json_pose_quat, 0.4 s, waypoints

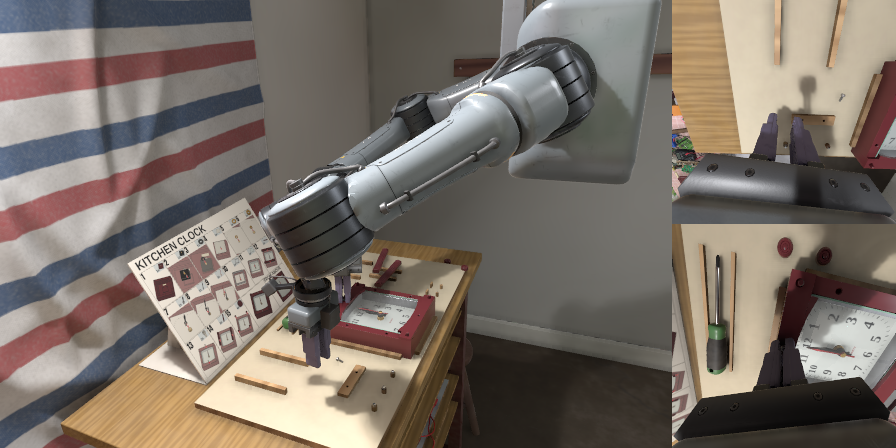R 459 0 79, 0 -1 -100, -93 -37 0, 7. L 388 273 115, 0 0 -100, -15 -99 0, 21. Base. Camera -9 960 697, 41 -83 -37, -90 -42 -6
{"right": {"position": [0.459, 0.000, 0.079], "rotation": [0.003, 0.829, -0.559, 0.001], "gripper": 0.007}, "left": {"position": [0.388, 0.273, 0.115], "rotation": [0.000, 0.997, -0.075, 0.000], "gripper": 0.021}, "base": [0.000, 0.000, 0.000]}

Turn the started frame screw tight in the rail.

{"right": {"position": [0.460, 0.000, 0.079], "rotation": [0.002, 0.481, -0.877, 0.000], "gripper": 0.000}, "left": {"position": [0.388, 0.273, 0.116]}}
